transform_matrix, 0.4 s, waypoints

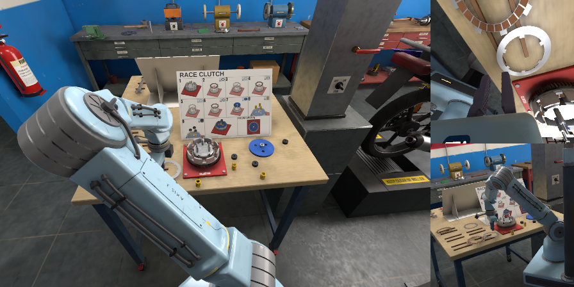R 491 -31 72, -2 10 -99, 69 -72 -8, 20. Head -40 42. Camera 4 131 611, 57 -48 -67, -64 -76 0
matrix: 0.723 0.691 -0.015 0.491 0.689 -0.718 0.100 -0.031 0.058 -0.083 -0.995 0.072; gripper: 0.020
head: -0.700 0.732

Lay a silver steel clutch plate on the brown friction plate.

matrix: 0.727 0.686 -0.009 0.492 0.683 -0.722 0.107 -0.029 0.067 -0.084 -0.994 0.064
head: -0.697 0.733
